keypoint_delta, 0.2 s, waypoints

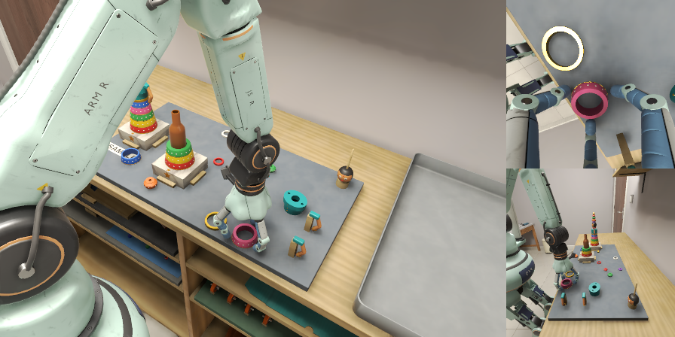R 27 641 499, 0 100 0, 100 0 8, 68, tips 0 -42 146, 36 21 146, -36 21 146. Base. Camera 678, 4 67 75, 100 -7 0

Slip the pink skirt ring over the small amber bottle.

R500500500512500501488500499t500511500i490495500m510494500 B500500500
